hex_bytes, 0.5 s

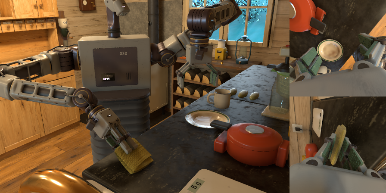R -68 436 711, 65 58 -49, -46 82 36, 21. L 187 276 879, 0 100 0, -99 0 -12, 112. Camera 1383, -1 34 94, 100 3 0

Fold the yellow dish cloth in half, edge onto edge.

8068B37834FB80A80899D804802801800800801000
